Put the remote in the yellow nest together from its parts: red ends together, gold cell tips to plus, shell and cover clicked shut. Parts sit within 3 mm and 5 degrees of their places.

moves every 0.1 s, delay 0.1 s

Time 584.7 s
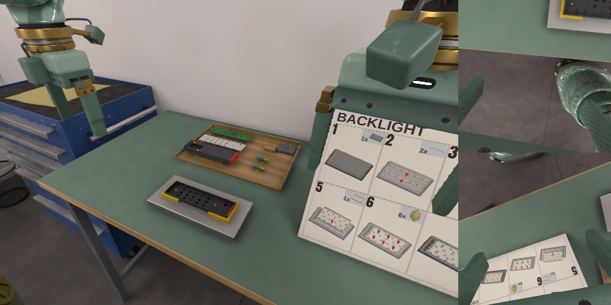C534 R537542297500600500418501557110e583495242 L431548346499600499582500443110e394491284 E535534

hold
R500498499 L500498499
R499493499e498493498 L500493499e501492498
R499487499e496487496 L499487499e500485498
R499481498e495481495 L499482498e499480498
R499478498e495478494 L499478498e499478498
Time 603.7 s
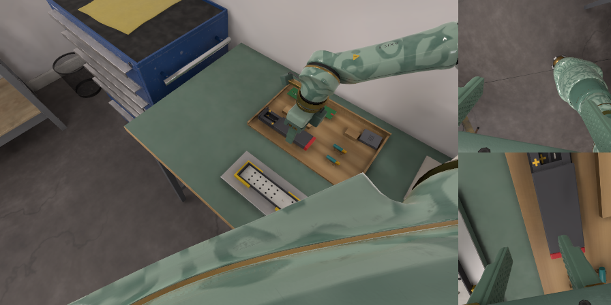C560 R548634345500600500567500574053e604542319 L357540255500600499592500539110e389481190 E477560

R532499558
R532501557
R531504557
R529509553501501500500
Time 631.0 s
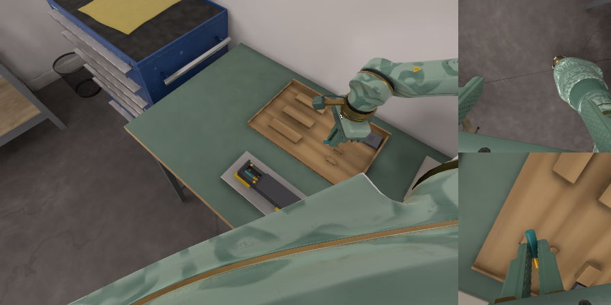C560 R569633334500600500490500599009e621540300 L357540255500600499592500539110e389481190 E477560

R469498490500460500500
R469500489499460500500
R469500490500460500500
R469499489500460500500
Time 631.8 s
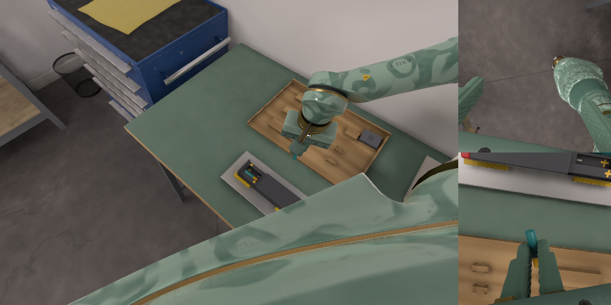C560 R543632325500600501404500528009e605542318 L357540255500600499592500539110e390481191 E477560

R469501490500460500500
R469502489500460500500
R469503490500461500500
R471504490500463500500
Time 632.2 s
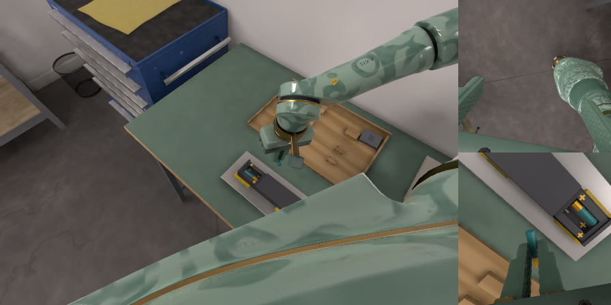C560 R529633321500600501405500469009e592542327 L357540255500600499592500539110e390481191 E477560

R474506492500467500500
R480509493500477500500
R487510495499487500500
R494507498
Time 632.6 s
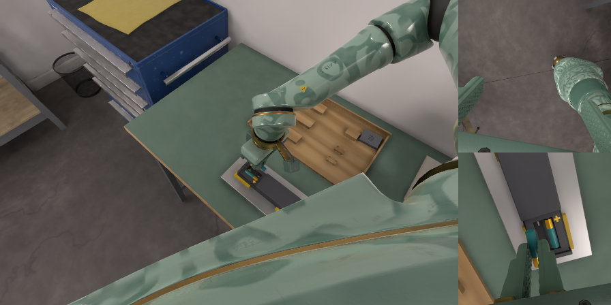C560 R519636318500600501429500429009e578542334 L357540255500600499592500539110e390481190 E477560

R498502499500499500500
hold
hold
R501504500
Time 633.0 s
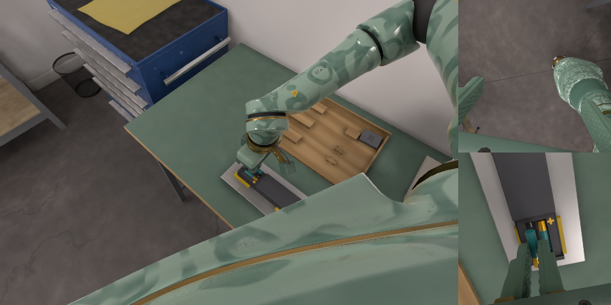C560 R517638317500600500433500426009e575543334 L357540255500600499592500539110e390481190 E477560

R501509500
R501511500
R500509500
R500507500
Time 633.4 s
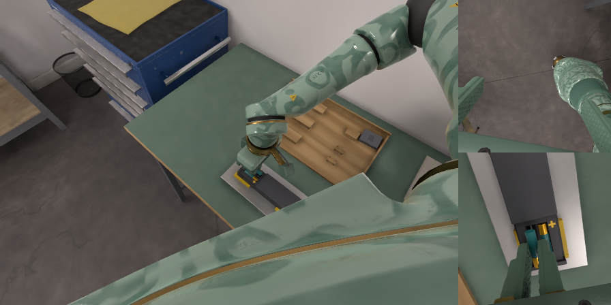C560 R517641317500600500433500426009e574545334 L357540255500600499592500539110e390481190 E477560

R500506500
hold
hold
hold
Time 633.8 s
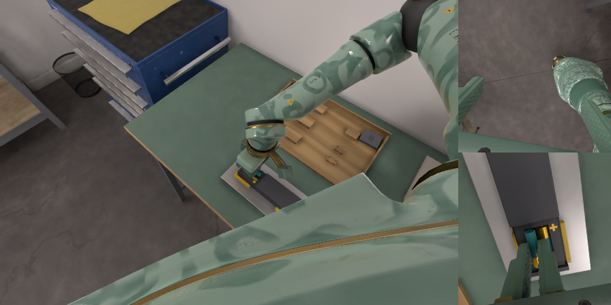C560 R517643317500600500433500426009e574547334 L357540255500600499592500539110e390481190 E477560

R500500500500499500510
R500500500500499500507
R501500500500500500500
hold
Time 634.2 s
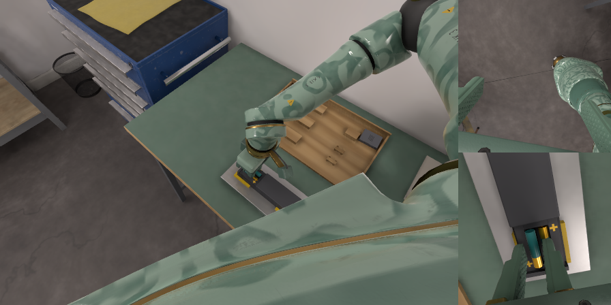C560 R517643317500600500433500425019e574547334 L357540255500600499592500539110e390481191 E477560

R500497499
R500492499
R501491499
hold
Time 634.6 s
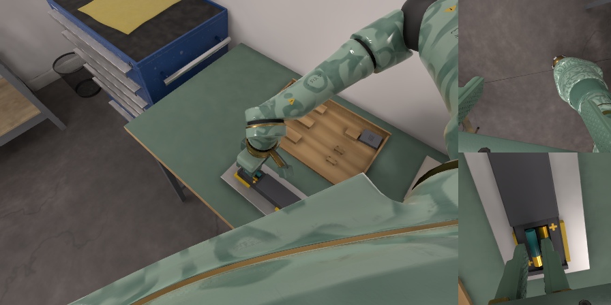C560 R517642317500600500433500426016e574546334 L357540255500600499592500539110e390481190 E477560

R500499500
R500500500500500500484
R500500500
hold
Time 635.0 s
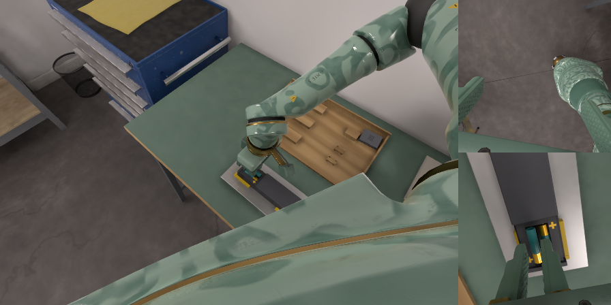C560 R517641317500600500433500426002e574545334 L357540255500600499592500539110e390481190 E477560

hold
R500500500
R500503500
R500507500
R500509500
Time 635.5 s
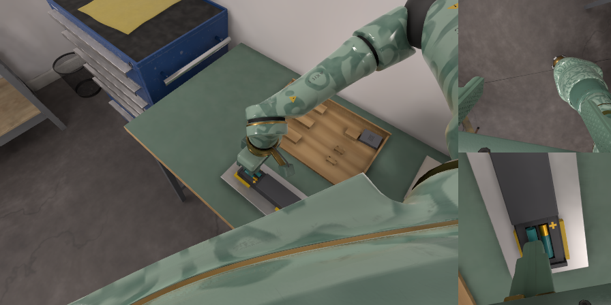C560 R517641317500600500433500426000e574545334 L357540255500600499592500539110e390481191 E477560

R501510500
R501510500
R501509500
hold
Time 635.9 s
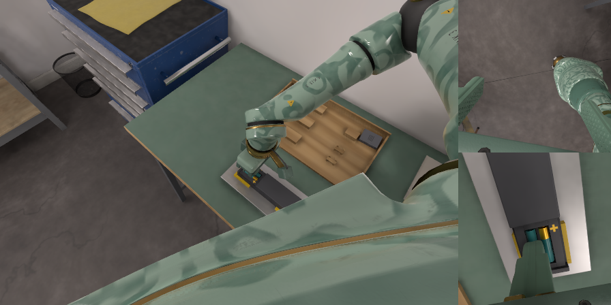C560 R517644317500600500433500426000e574547334 L357540255500600499592500539110e390481191 E477560

hold
hold
R501504499
R501498499
R501491499
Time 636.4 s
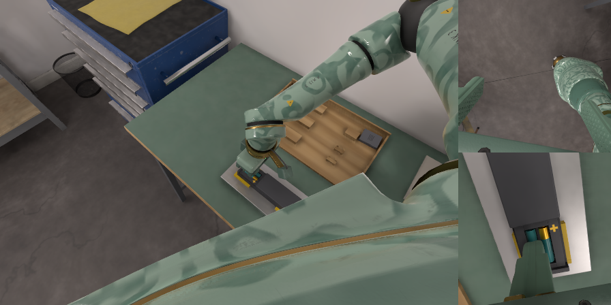C560 R517644317500600501433501426000e573547335 L357540255500600499592500539110e390481191 E477560

R502484500500502500500
R512478503500511500500
R524476508500521501500
R534482512500530501500
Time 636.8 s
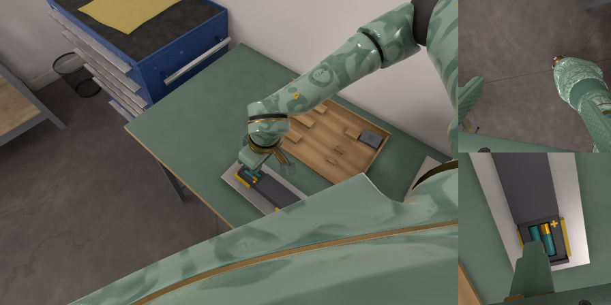C560 R519638318500600500428500430000e578543334 L357540255500600499592500539110e390481191 E477560

R541490514500536500500
R544496514500539500500
R543498514500539500500
R543499514500539500500
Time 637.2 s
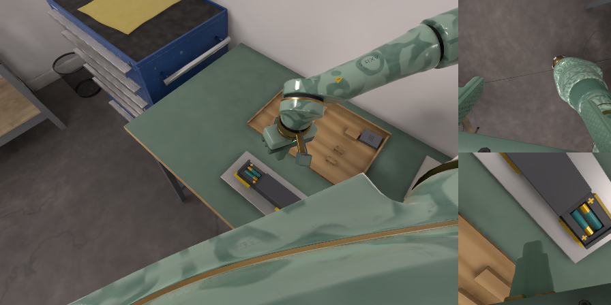C560 R535632323499600500404500473000e598540324 L357540255500600499592500539110e389481190 E477560

R544500515500539500540
R544500515500539500540
R543500515500539500540
R543500515500539499522
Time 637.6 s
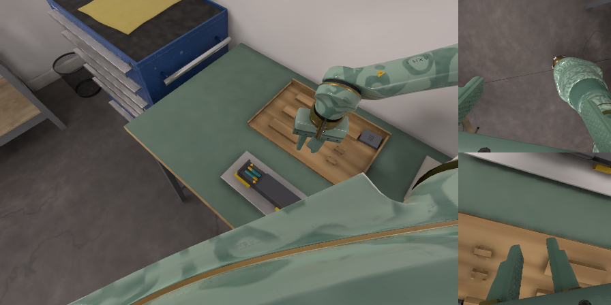C560 R553632330499600500405499531040e613540310 L357540255500600499592500539110e389481190 E477560

R543500514500538500500
R543499514500538500500
R544500514500539500500
R543500515500539500500
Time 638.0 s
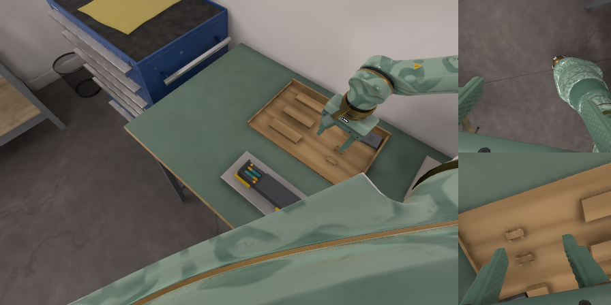C560 R572632336499600500437500578062e621539299 L357540255500600499592500539110e390481190 E477560

R543500515500538500500
R543501515500538500500
R543503515500539500500
R543506514500539499500
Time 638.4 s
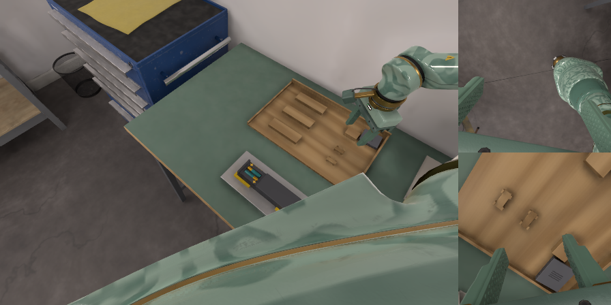C560 R590632342499600500490500599062e625538292 L357540255500600499592500539110e390481191 E477560

R541509514500538499500
R536515512500535500500
R529520510501531500500
R519520507501521499500
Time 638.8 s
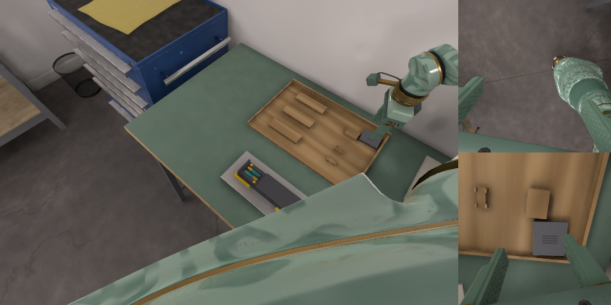C560 R607637348499600499545501590062e624538293 L357540255500600499592500539110e389481191 E477560

R509516503500510499500
R502509501500503500500
hold
hold
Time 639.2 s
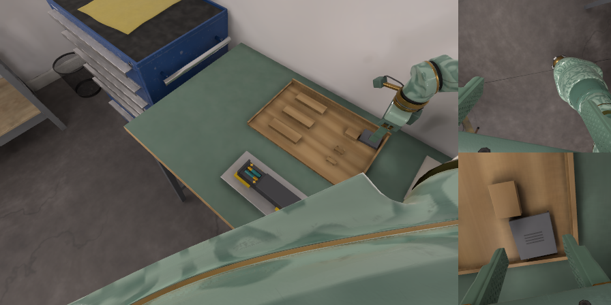C560 R613644350500600500562500578062e622540297 L357540255500600499592500539110e390481190 E477560

hold
hold
R500506500
R500512500
R500515499500500499500
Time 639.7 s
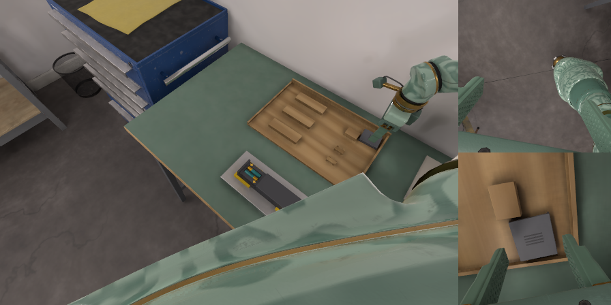C560 R613645350500600500562500579062e622540298 L357540255500600499592500539110e390481191 E477560

R500515499
R499513500
R499510500
R500506500
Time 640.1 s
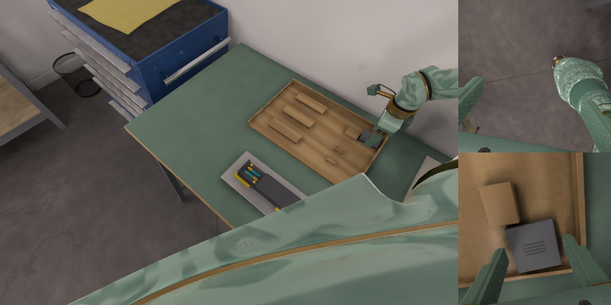C560 R612651350501600500562500579062e619543301 L357540255500600499592500539110e390481190 E477560

R501502499500500500482
hold
R500499500
hold
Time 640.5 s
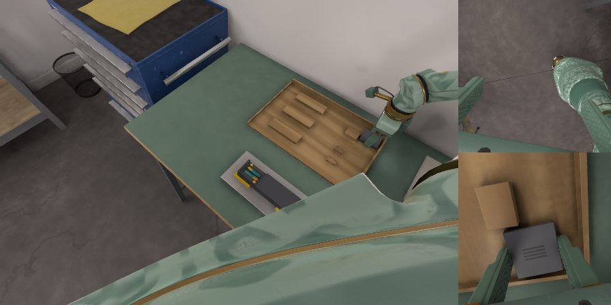C560 R613653350501600500562500578051e619543302 L357540255500600499592500539110e389481191 E477560

R500498500501499500492
R500492500
R498482499500500500500
R493468497
R483458493499501500500
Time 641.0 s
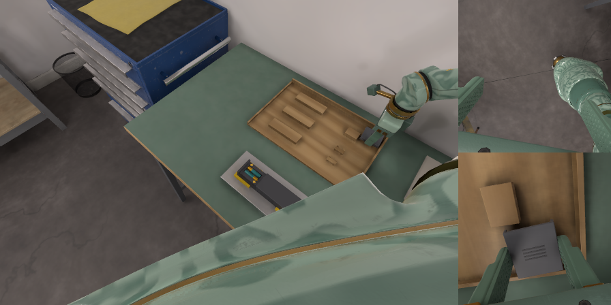C560 R612649350501600501561499579051e620542300 L357540255500600499592500539110e389481190 E477560

R466462487
R449473482500501500500
R440485479500501500500
R437493478499502501500
